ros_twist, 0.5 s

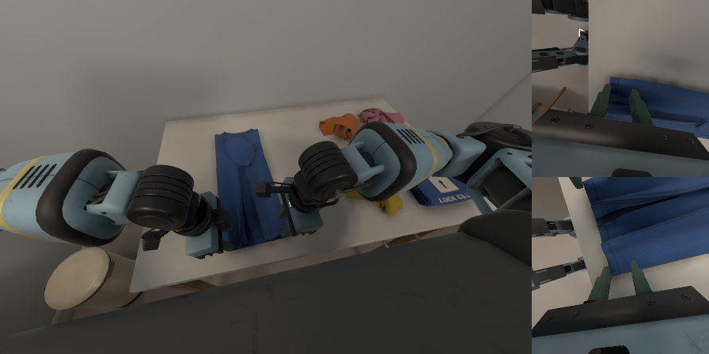R 341 -91 860, 1 24 -97, 100 0 1, 34. L 336 50 862, -2 -25 -97, 100 0 -2, 34. Base. Head -11 54. Camera 192 -15 1282, 57 -12 -81, -20 -98 0

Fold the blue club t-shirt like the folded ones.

right_twist: {linear: {x: 0.006, y: -0.004, z: -0.027}, angular: {x: -0.01, y: 0.01, z: 0.01}}
right_gripper: {position: 0.034}
left_twist: {linear: {x: 0.006, y: 0.001, z: -0.028}, angular: {x: 0.00, y: 0.00, z: 0.00}}
left_gripper: {position: 0.034}
cmd_vel: {linear: {x: 0.000, y: 0.000}, angular: {z: 0.000}}
head: {pan: 0.00, tilt: 0.00}
